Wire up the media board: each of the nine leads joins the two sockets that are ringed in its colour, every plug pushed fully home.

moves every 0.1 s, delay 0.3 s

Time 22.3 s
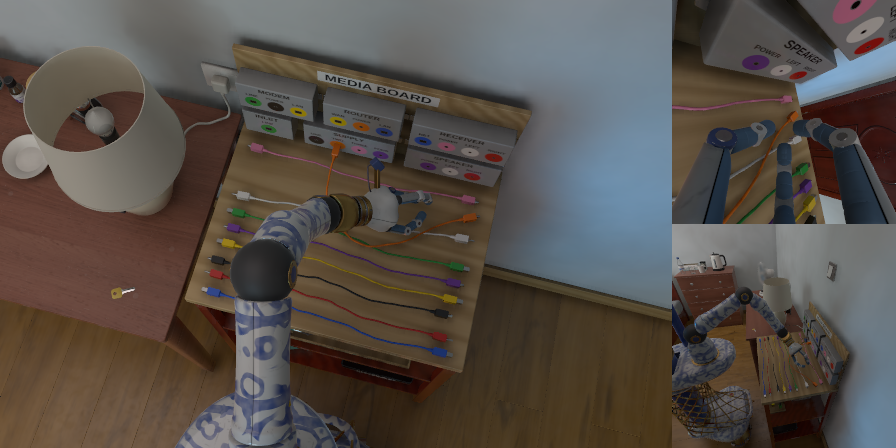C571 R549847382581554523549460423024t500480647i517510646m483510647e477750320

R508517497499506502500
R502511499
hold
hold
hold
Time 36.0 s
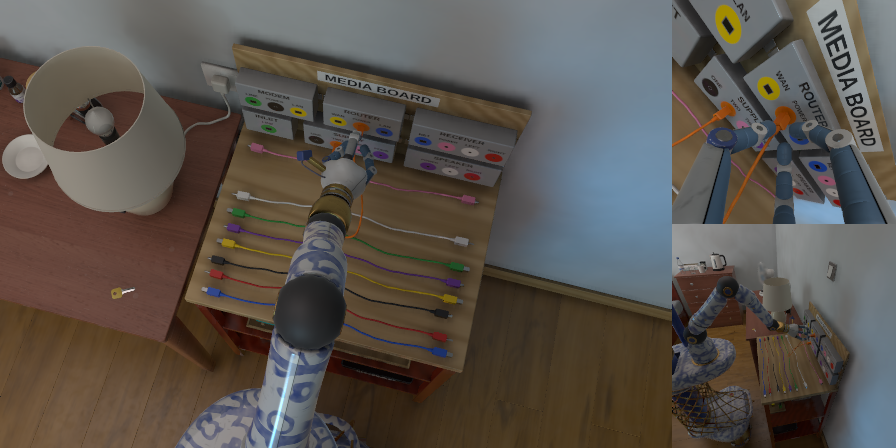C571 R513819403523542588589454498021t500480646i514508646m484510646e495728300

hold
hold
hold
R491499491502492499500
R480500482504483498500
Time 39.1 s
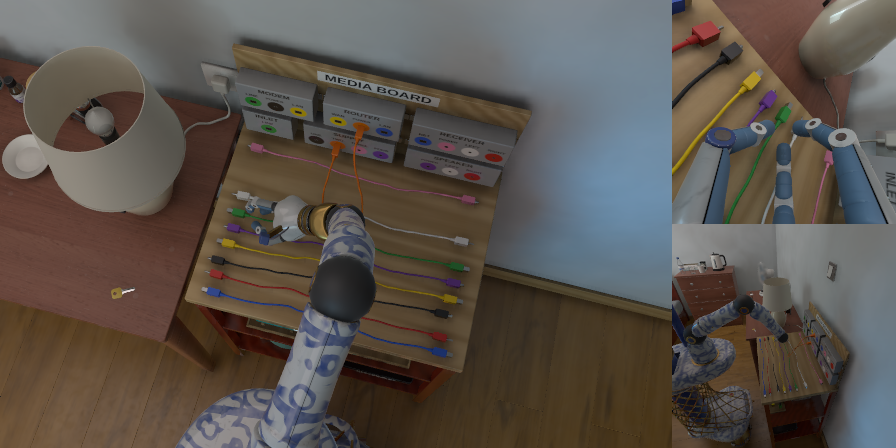C571 R461854380428563529509467594024t500480646i517510647m482510647e505749314

R495509503
R498509502500500500500
R500507501
R500505501
R501503501
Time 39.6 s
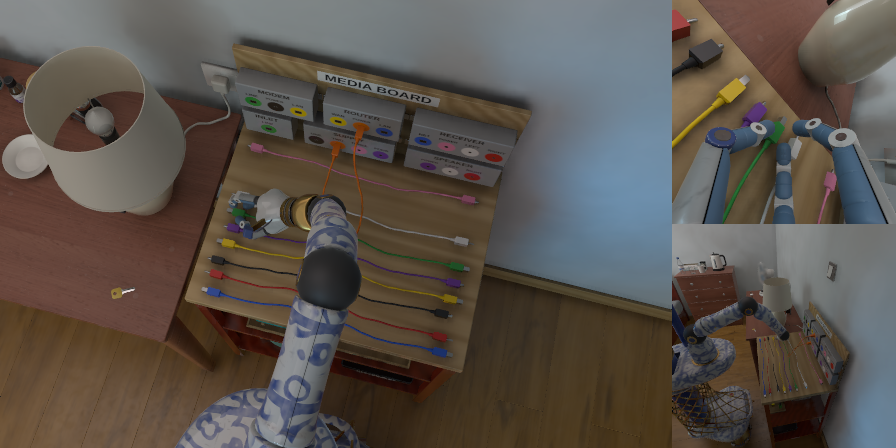C571 R453858384427563527506467594024t500480646i517510647m482510647e500755318

R500501500
hold
hold
R500500500
R500501500
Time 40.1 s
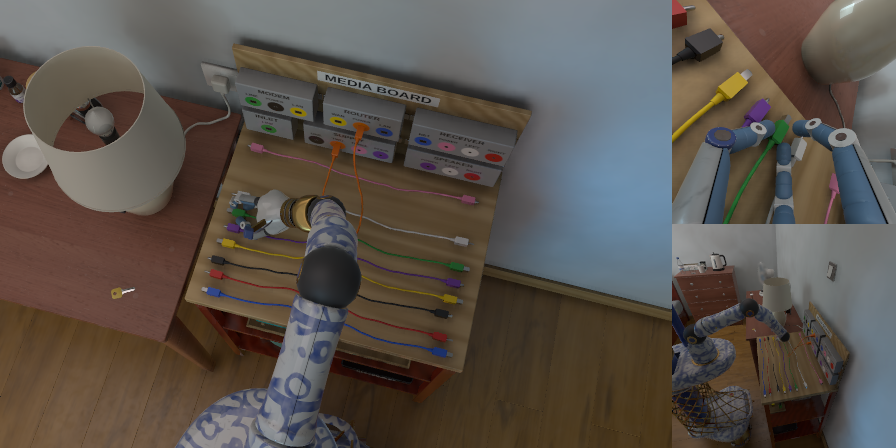C571 R453861385427563526506467594024t500480646i517510647m483510647e500757319

R500502500
R500503500
R500500500
hold
Rm497500501
hold
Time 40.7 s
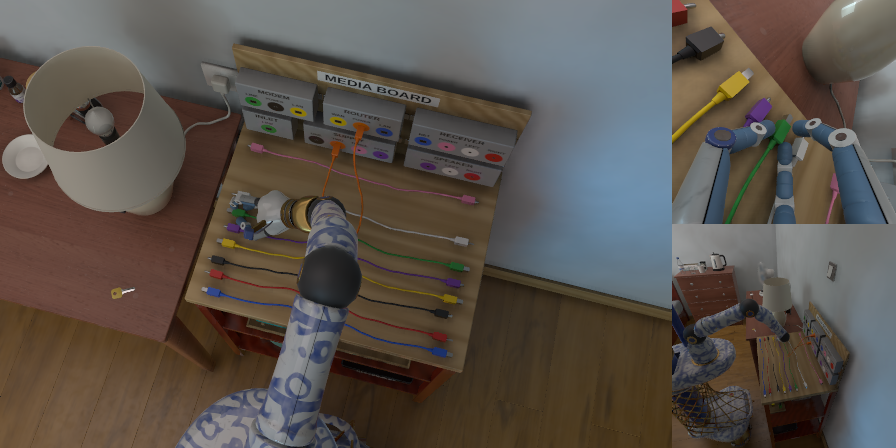C571 R453861385427563527506467594023t500480646i517510647m485510646e501757320

hold
Rm497500501
Rt500501501i498498500m500499501
Rt500504501i496497500m503497501
R500501500m503497500
Rt500502499i498499499m502498499
R500501500t500506497i492496496m508495496
Rt500509496i490494495m510494495
Rt500506498i493496497m507495497
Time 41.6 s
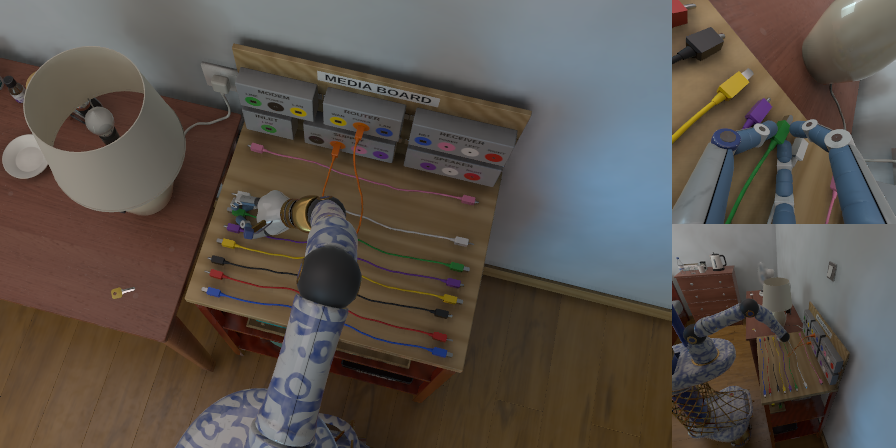C571 R453861385427563527506467594017t500483647i514508647m487508647e500757320

R500500500m505494497
Rt500506497m506492496
R500499500t500508496i496498498m509491494
R501493500m509491494
R502485499
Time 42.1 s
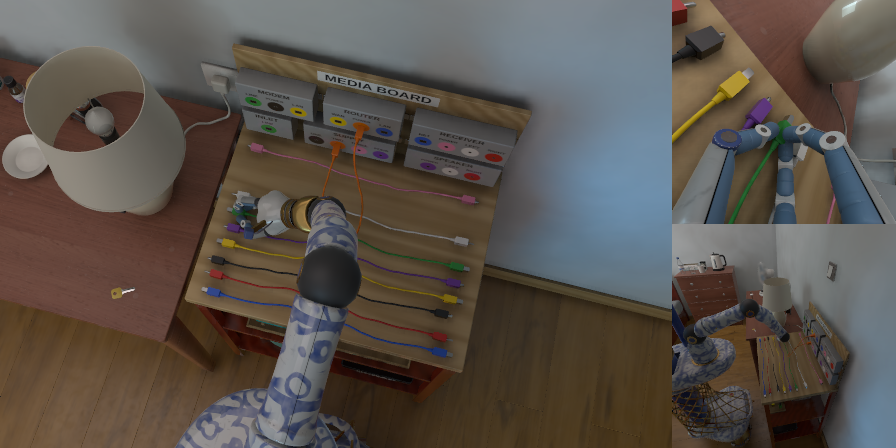C571 R453862385427563527506467594008t500485646i506504643m489508646e500758320

R504476500497504502500m509490494
R505471503494508504500
R506469506491512507500
R507469509489516510500
R507470512487519511500
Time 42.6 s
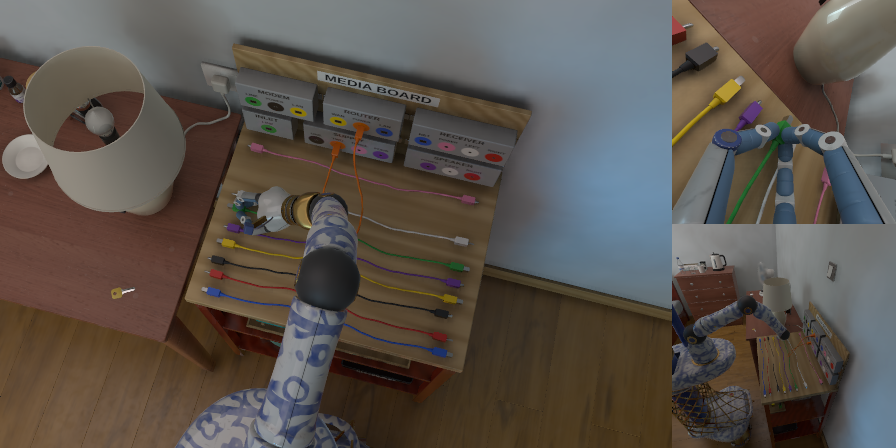C571 R454856385427562527509469595007t500485646i505503642m489508646e500753318

R507471513487519512500
R506472514489519513500t500510495i496498497m510488492
R505474515490520514500i495497497m511488492
R501476516490520514500e505491492
R496478516490520515500t500511495m512487491
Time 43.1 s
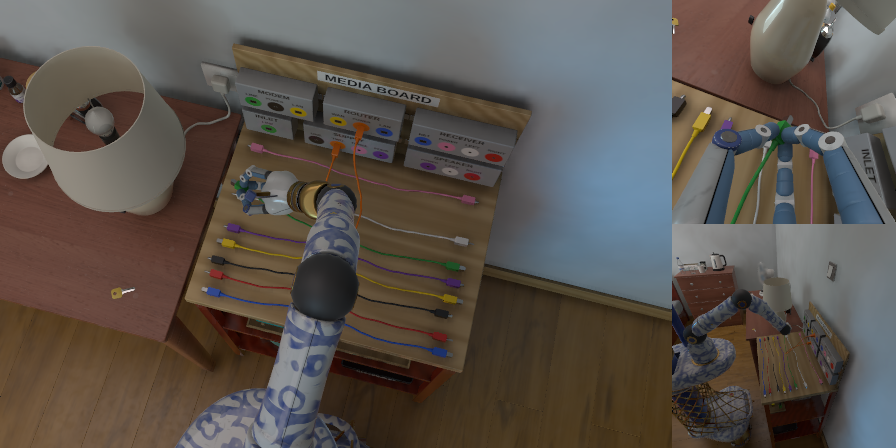C571 R458838391426555538543495590007t500485646i505503642m489508646e499744313

R491483515492520516500t500512494i495497497m513486490
R488490514493519516500
R487501512493519517500
R490511510494519517500
R495520507495519518500
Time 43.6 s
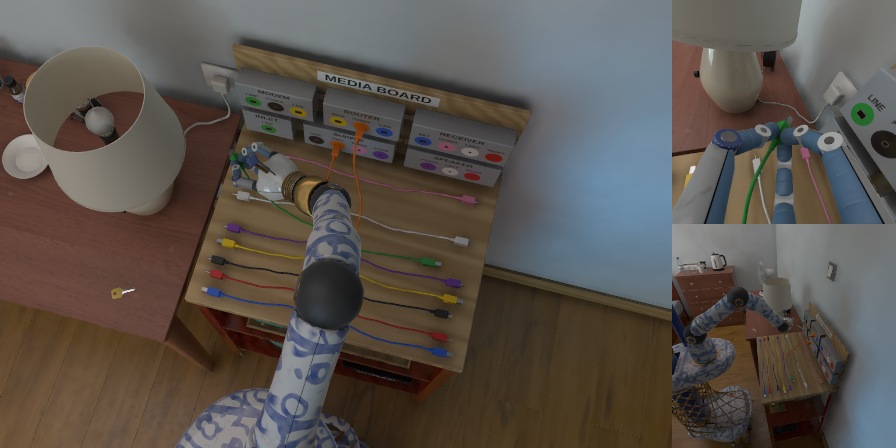C571 R456827400430544556570525567006t500485646i503502642m489507646e501740309

R501524505496518519500
R507526503497518519500
R509526502497518519500
R511525502498518520500
R512524503499517520500e509535511
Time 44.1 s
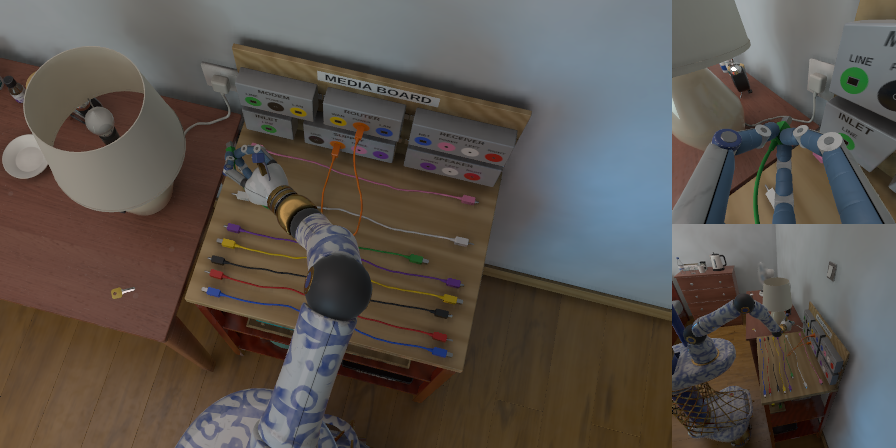C571 R453835404440529574574555538005t500485646i503502641m489507646e504748314

R514523504500517520500t499513494i497498498m513485490e508537510
R514522505500516520500
R514519510500514518500
R513514514500511514500
R510508516500507509500
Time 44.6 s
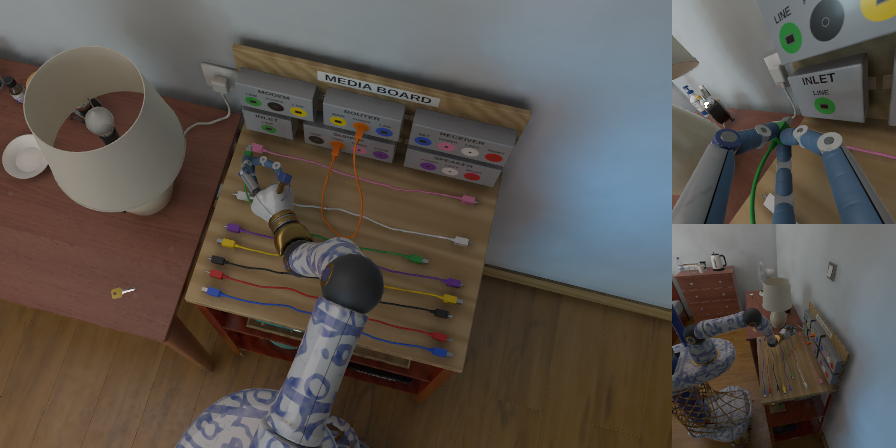C571 R460847407459513590557581515005t500485646i503502641m488507646e509766320

R507503515500503504500
R504500510t499513494i498498499
hold
R500499501500501500500
hold
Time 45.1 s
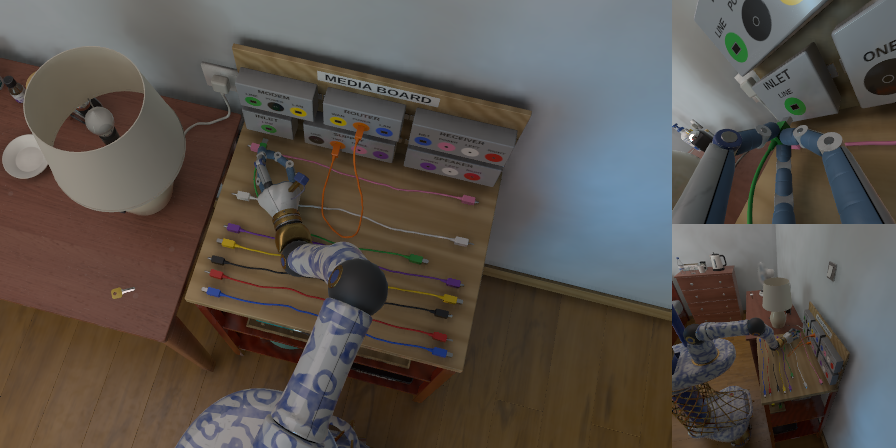C571 R466852414469507595543590508005t500485646i503502641m488507646e512779322

R500500500t499513493i499498499m514485489
hold
R500500502501499500500t499513493i500499499
R501500506501499499500t499512493m513485489
R502501507t499512494i500499500m513485490
R501501507500499499500t499512494
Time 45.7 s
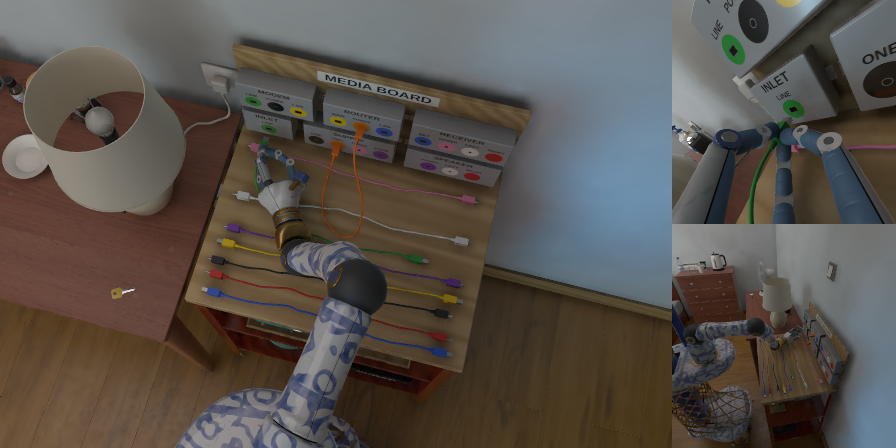C571 R466852415470507595543590507005t500485646i503502642m488507646e512780322

R501501507t499512493
R502500507t499513494
R502500507t499513494
R501500506t499513494m513485489
R501499505t499513493
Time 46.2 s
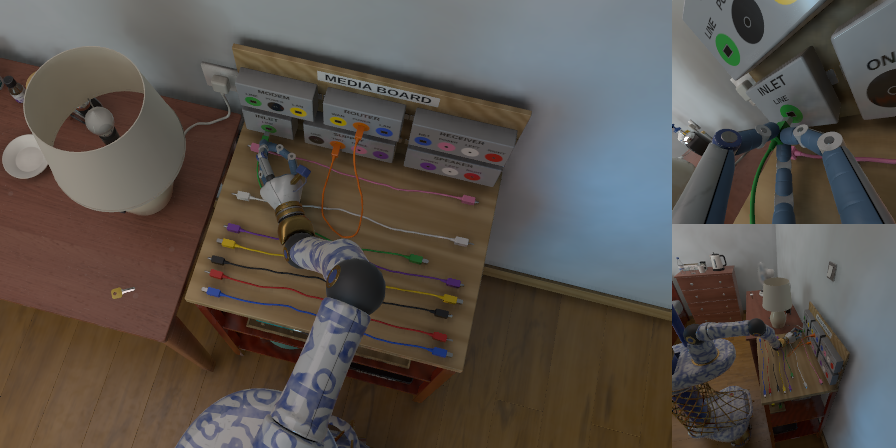C571 R466853418469506595544589509006t500485646i504502642m488507646e511781322

R501499505t499513493
Rt499513494m513485490
Rt499512494
Rt499512494
Rt499512494
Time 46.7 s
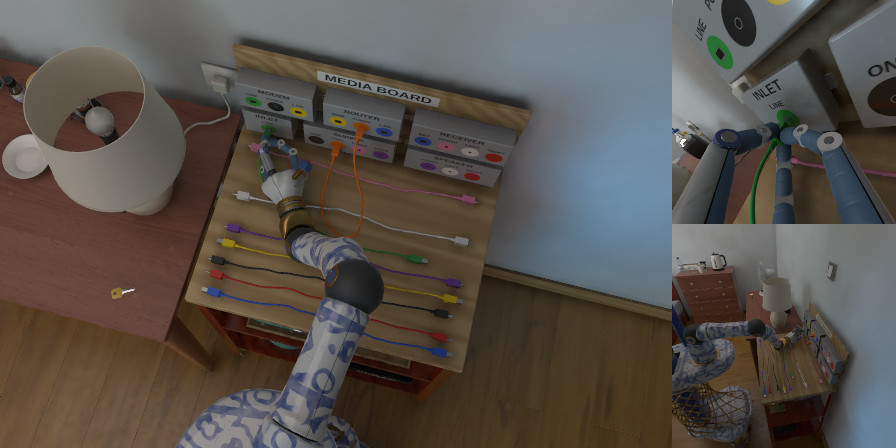C571 R467853421469506595544589509006t500485646i504502642m488507646e510782323

Rt499513494
R501500504t499513494
R502500506t499513494
R502500507t499513494
R502500508t499513494
R501499507t499513493
R501499507t499513493
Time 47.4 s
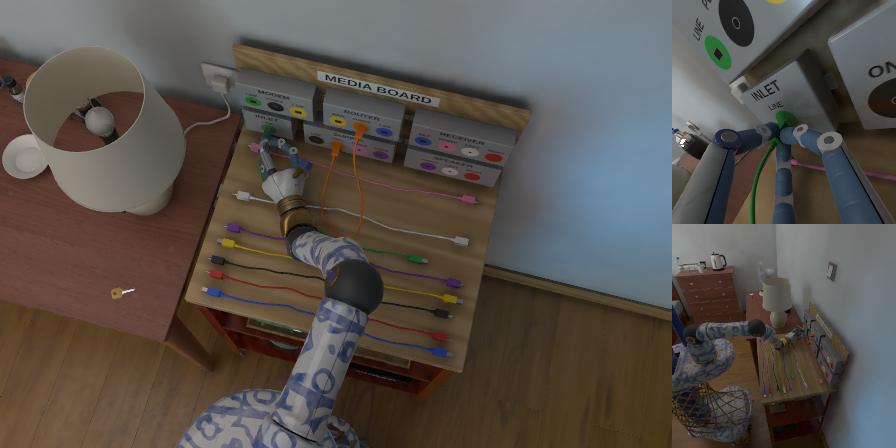C571 R467853422468506595544589509006t500485646i504502642m488506646e510783323

R501500507t499513494
Rt499513494
Rt499513494m513486490
Rt499513494
Rt499510495m511490493
R501500503t500504498m504495498
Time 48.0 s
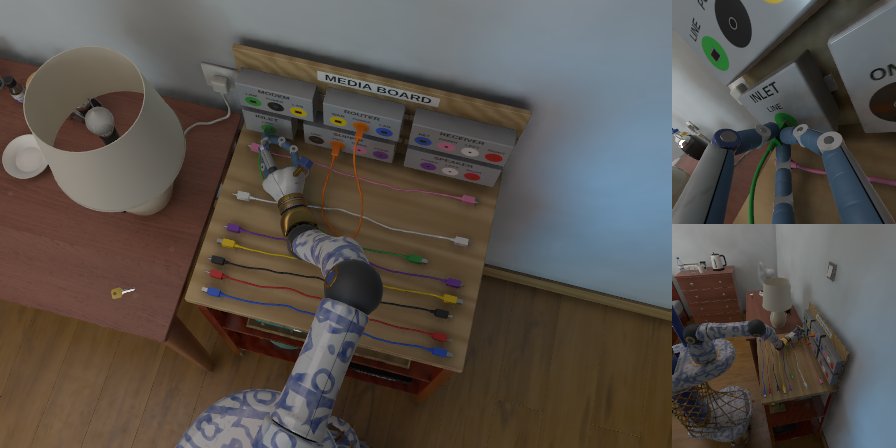C571 R467853423468506595544589509006t500485646i504501642m488506645e510783323

R500500499t500499500i501500500m500500501
R500500498t500499500i501501500m499500500
Rt500499500i502501500m499501500
R498499497501502498500t500498499i503502500m498500499
R497499495501503495500t500497499i503502500m497501499
R496499493501505491500t500498500
R496499492501507488500e485489505
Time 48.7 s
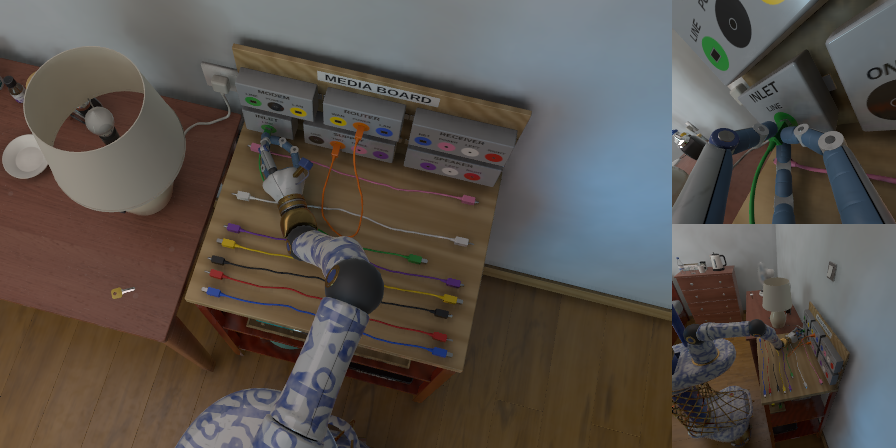C571 R468853422469506595544589509009t500483646i505502642m486507646e510783323

R495500492502507487500t500501501i502501501
R496499493502507487500i505503502m500500501
R497499495501505492500i505503502
Rt500499500i506504503m499501501
Ri505503502
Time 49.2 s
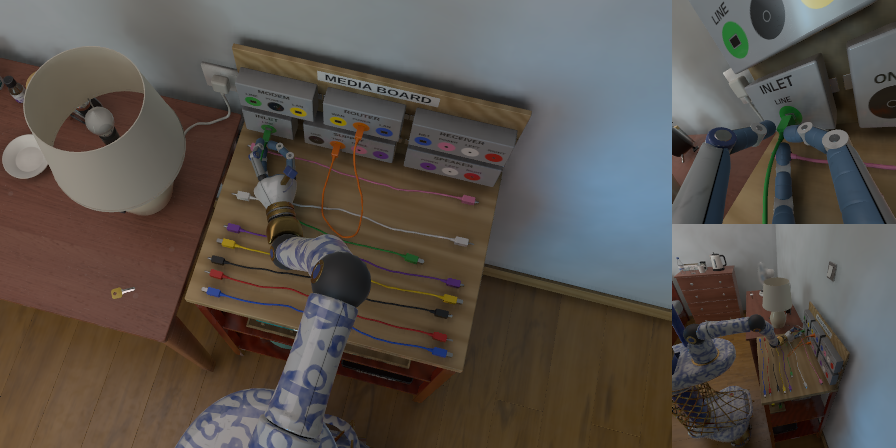C571 R466853418480508598561579506016t500481646i508504642m484508645e505779324

Ri504503502
Rt500502500i501501501m502500500
R501500500t500504500i498499501m504498500
R501501501499501500500t500504500
Rt500504500i497498500m504498500
Rt500504500i496498500m504498500
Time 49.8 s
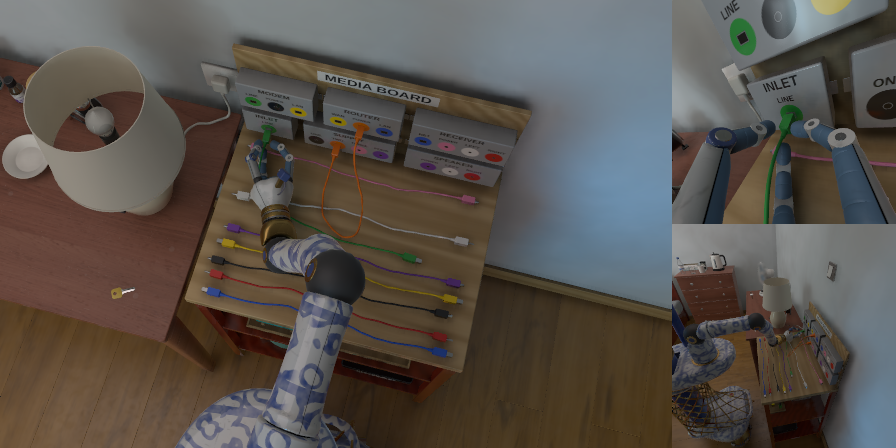C571 R465852417483508598565576505022t500481646i516509646m483509646e503778325

R501499501t500504500m504498500
R501499502t500504500i496498500m504498500
R501499504t500501500i499500500m502499500
R501499506t500503498i495497497m506497497
R502499507i497498498m504497497
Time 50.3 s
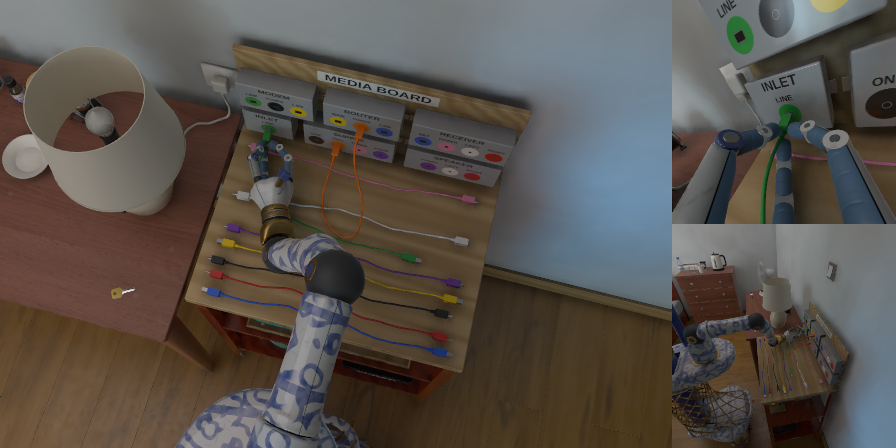C571 R465853418484509598565576503011t500486646i512507646m488507647e503778325

R502499507t500503499i497498499m504497498
R502499508m505497498
R503499510t500504499i497498499
R504500512m507497497
R505500514t500505498i496498498
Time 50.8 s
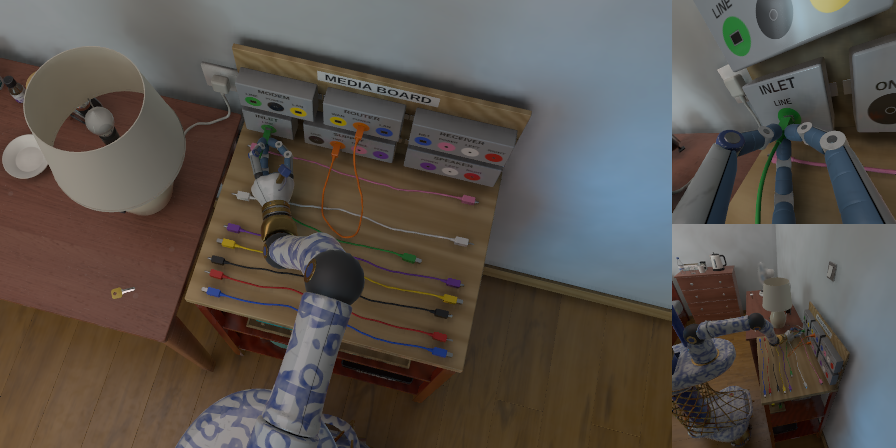C571 R466853420484509598565576504006t500489646i508505645m490505646e502778325

R505500515
R504500514
R504500514t500506498m508497497
hold
hold
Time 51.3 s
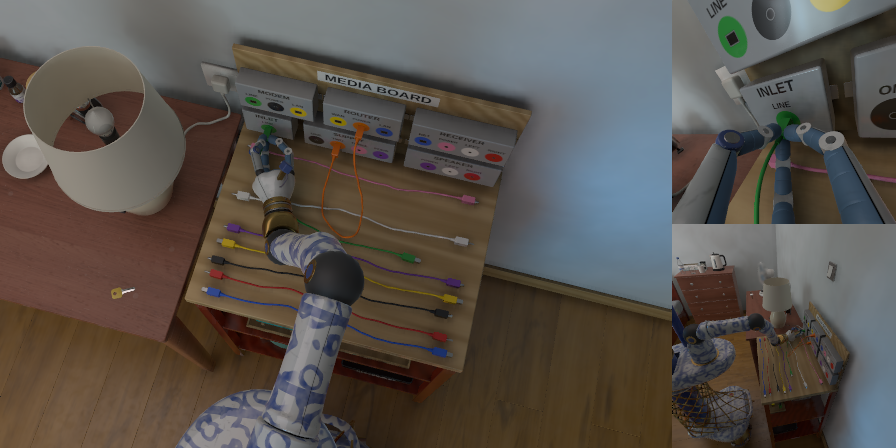C571 R466852421483509598565576504006t500488646i507504645m489505646e502779325

R503500509t500503499i498499499m505498498
R501500504t500501500i499500500m501500500
R500500500t500499500i501500500m499500500
R499500496t500498500i502501500m499501500
R500500494t500498500i502501500m498501500
R501499493t500497500i503502500m498502500
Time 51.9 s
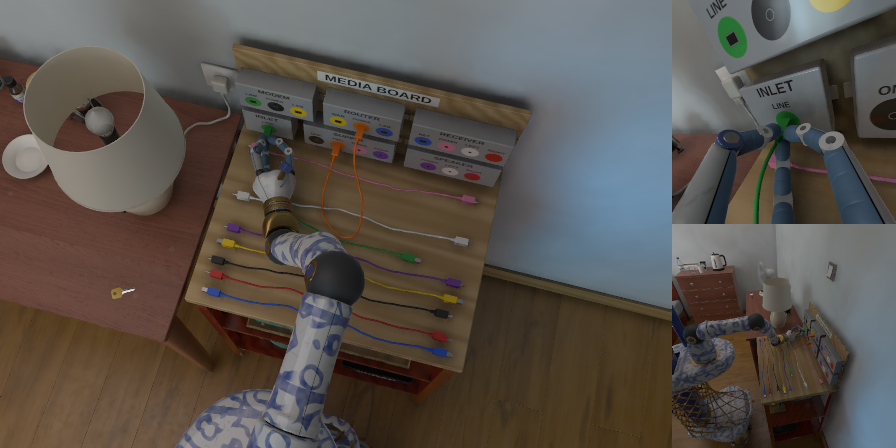C571 R466852421483509598565576504006t500487646i507504645m489505646e503779325

R504498491t500496500i506504501m496503500
R506498488t500496500i507504501m496504500
R507497485
R507497482t500498501i504502501m498502501e506491496
R505498481e504492497
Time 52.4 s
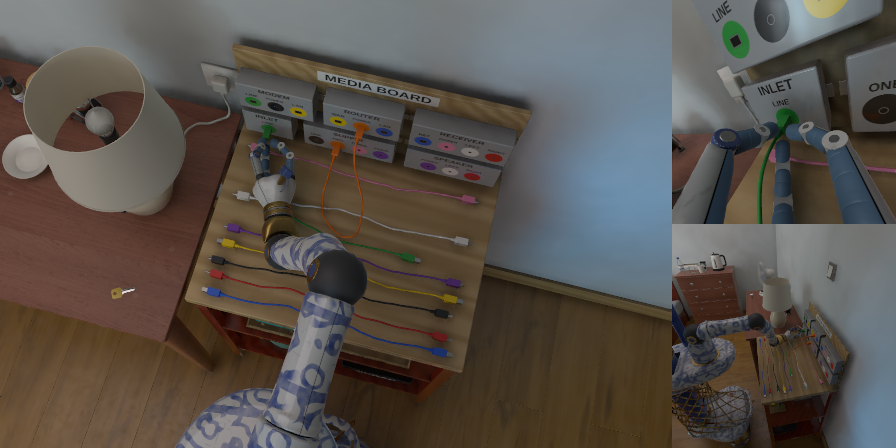C571 R467852418484509598565576503014t500484646i511506645m486507646e504777325

R503498482
R502499489
R501500496
hold
hold
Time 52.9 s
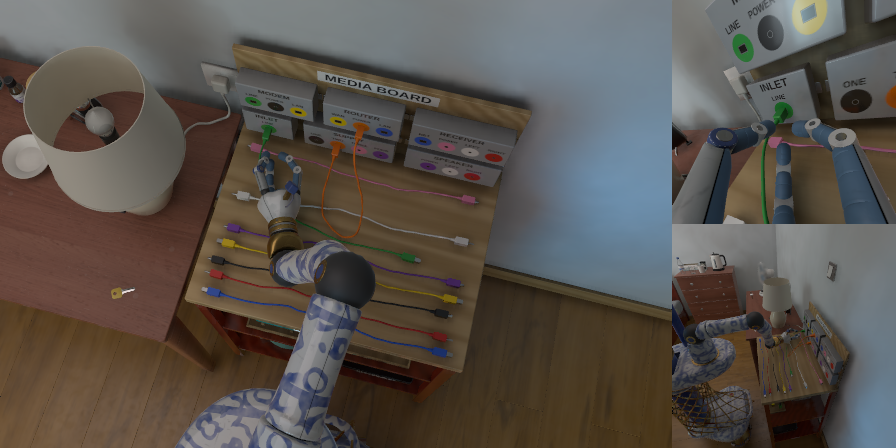C571 R470851410484509598565576503023t500480647i516510646m482510647e507773323

R506486495493505497500
R513472490486511495500
R519462489482514494500
R522459492479516494500
R524458490478516494500e468429465
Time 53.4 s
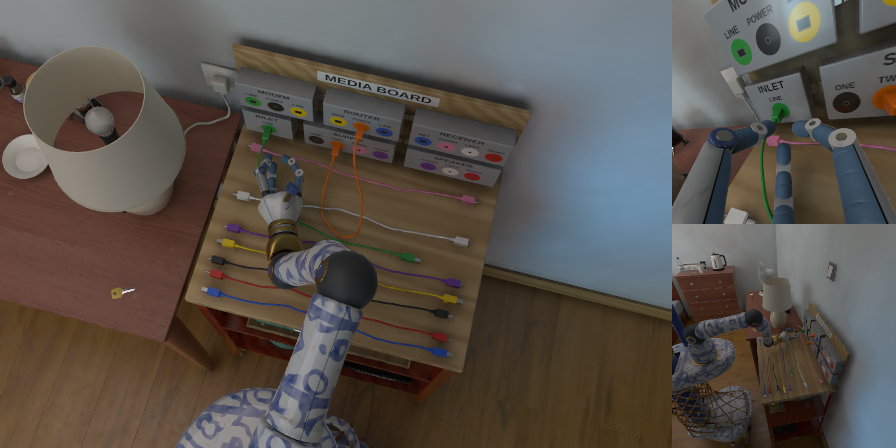C571 R472847407490516598567574495024t500480647i517510646m482510647e507769321

R524459485478516494500
R525461479479517494500
R526465474479518494500
R527471470479518494500
R527477467479517494500
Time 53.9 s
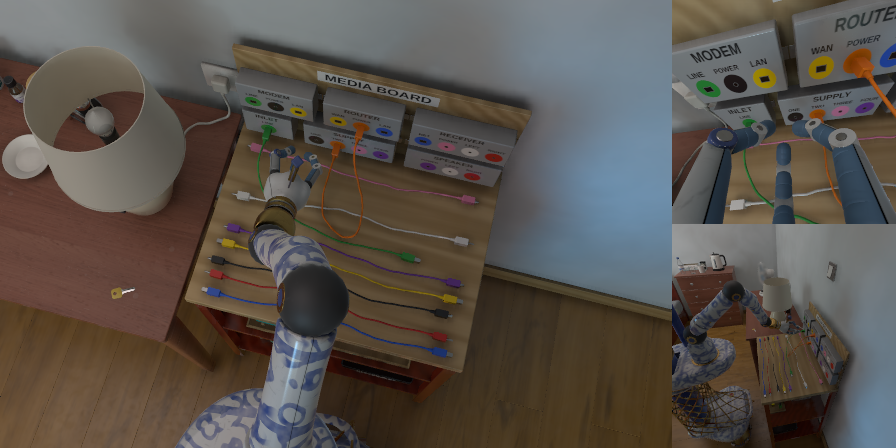C571 R486828400519549585567557452024t500480647i517510646m482510647e496734306

R530487464479517494500
R533498463479518494500
R534510466479518494500
R534520469479518493500
R534528474479518492500e511524531
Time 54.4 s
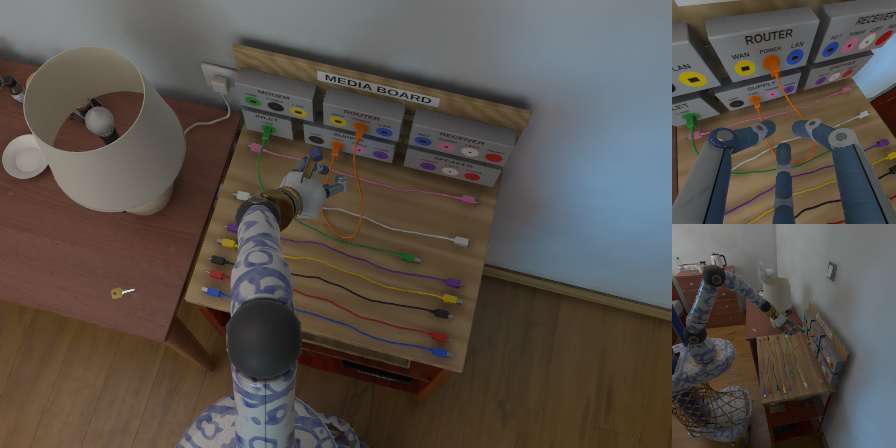C571 R502817382548570553551526418024t500480647i517510646m482510647e481719290

R532535480479518491500
R528541486480517491500
R523544491481516491500
R517544495483515492500
R511542498486512494500
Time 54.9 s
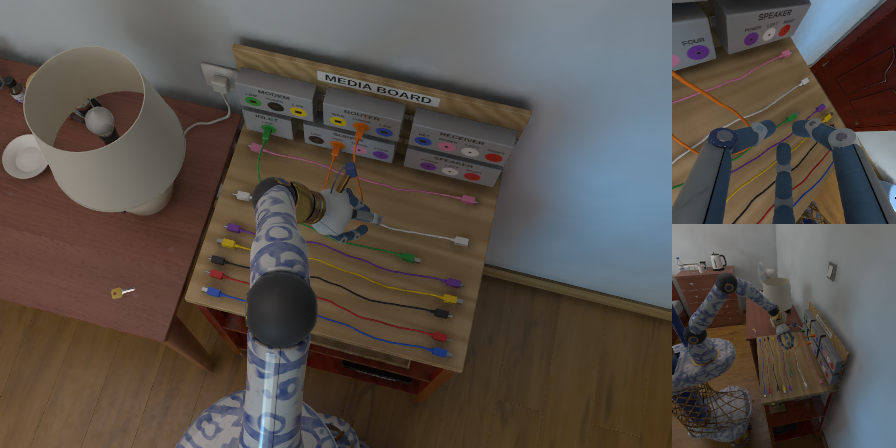C571 R520831367567574507523487404024t500480647i517510646m483510647e485727301

R506535499491507496500
R502526499495503498500
R501513499
hold
R500500500501500500500
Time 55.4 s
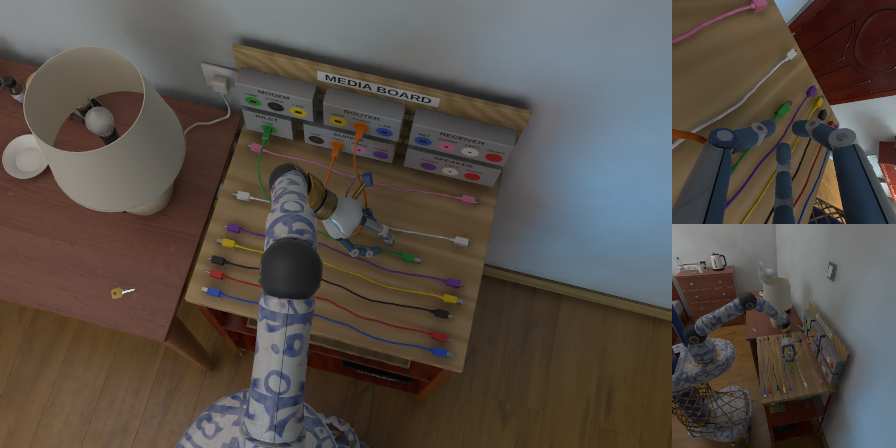C571 R527851364573563474501462408024t500480647i517510646m482510647e486754321

hold
hold
R511501497
R521503494
R526505492
R524506492
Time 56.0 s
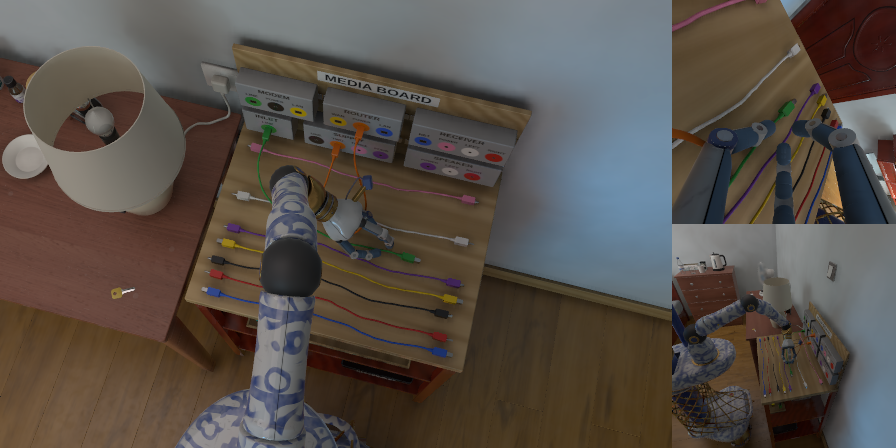C571 R527854364573563474500461408024t500480647i517510646m482510647e486758323

R519507494
R513508496
R506509498
R502509499
R501508499
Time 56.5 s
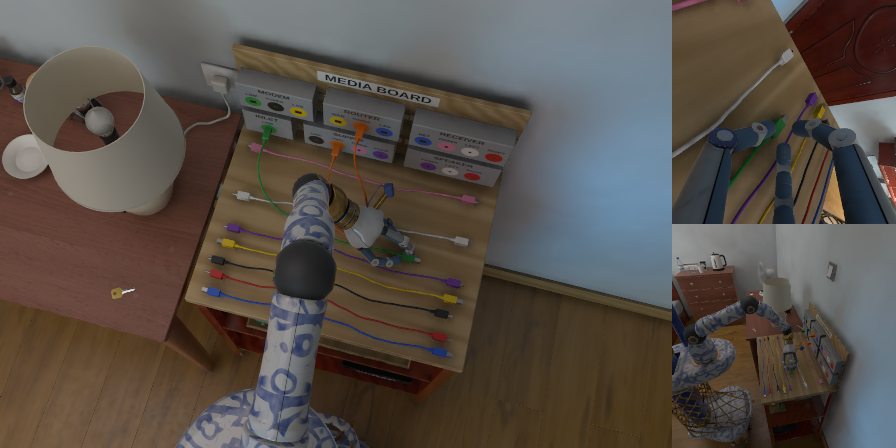C571 R538856361573563474500461408024t500480647i517510646m482510647e492758322

R500506500
R500503500
hold
Rt500499500
R499501500499499500500
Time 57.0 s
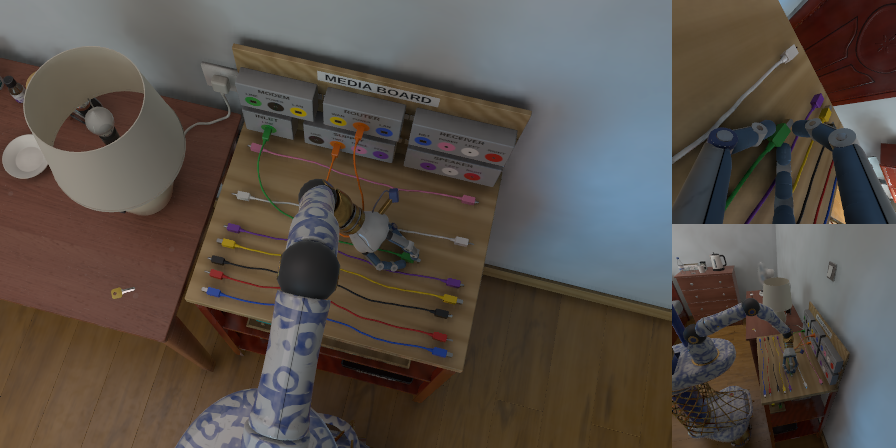C571 R540861360573563474500461408024t500480647i517510646m483510647e493761323

hold
R500500500500500500500
Rt500502501i498499501m503498500
Rt500504500i496498500m504497500
hold
Rt500505498i494496497m507496497
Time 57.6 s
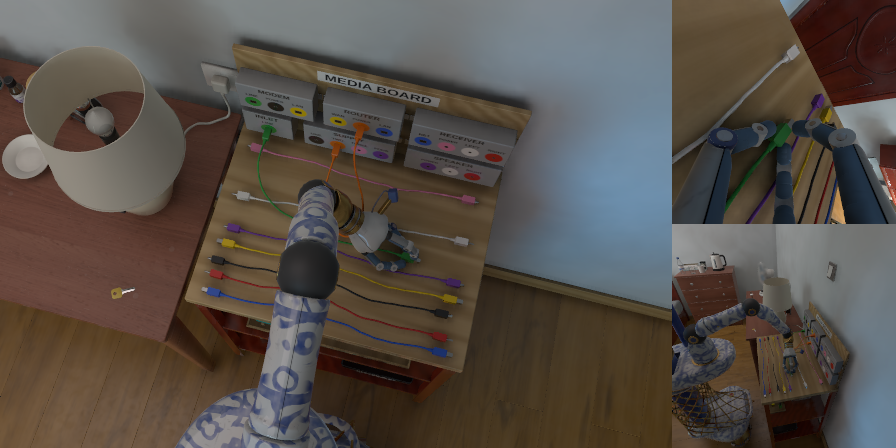C571 R540861360573563474500461408023t500481646i517510646m483510647e492761323

Rt500509496i489494494m512493493
Rt500512494i487492492m515491491
R500500500
Rt500511495i494496497m512489492
R500501500t500509496i498499500m510489494
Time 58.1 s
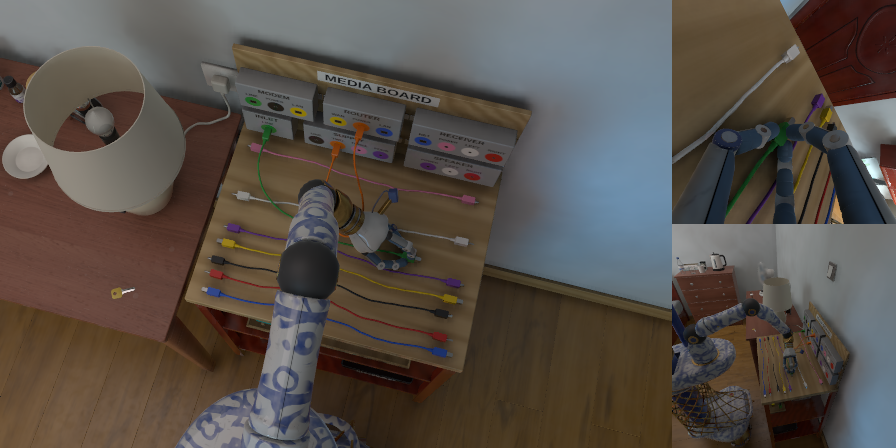C571 R540861360573563474500461408009t500486646i508505643m489509646e492761323

Rt500508496i499500500m509490494
Rm509489494
Rt500507497i500500501
Rt500506497i501500501m508489494
R500499500t500507497
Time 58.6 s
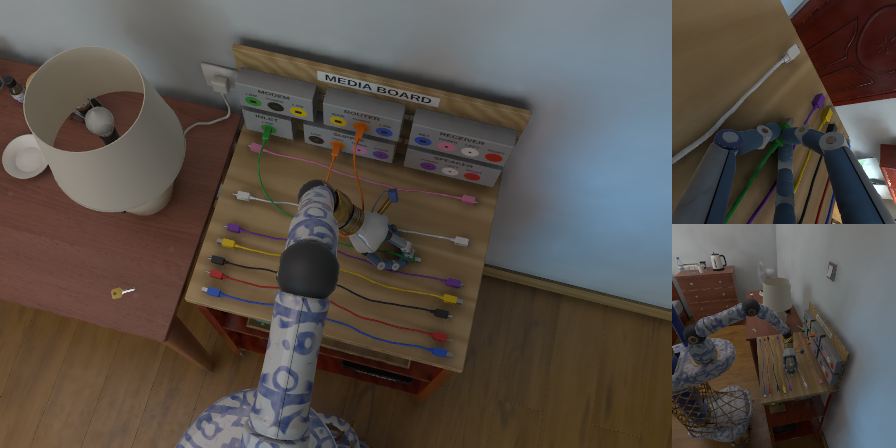C571 R540861360573563474500461408007t500487645i505503642m488509646e492761323

R500492500i499499499m509488493
R497483498t500508496i498499499
R487478493500499499500i497498498
R474478487500498499500t500509496i497498498m510488493
R461481480500497498500t500509495i496498497m511488492
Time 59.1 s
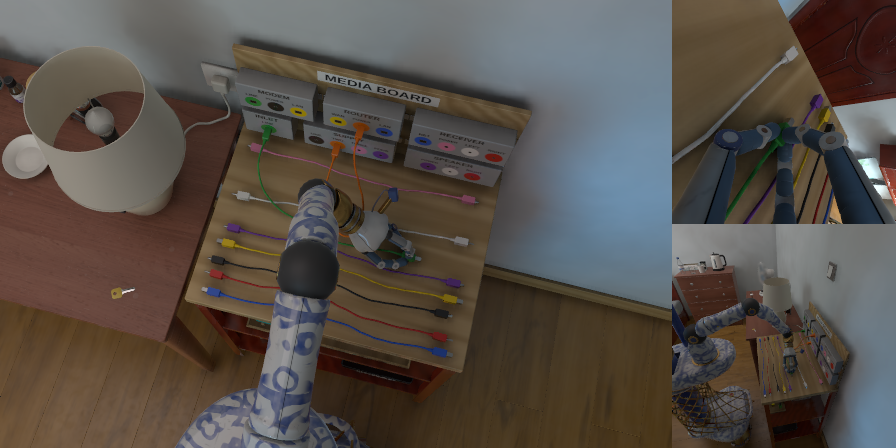C571 R540859360573563474500461408007t500486646i505503642m488508646e492760323

R452484475500497496500t500511495i495497497m512487491
R446489474499498492500t500512494i494497496m514486490
R443493475497499488500i495497497
R441498476494500482500
R441500477493500477500
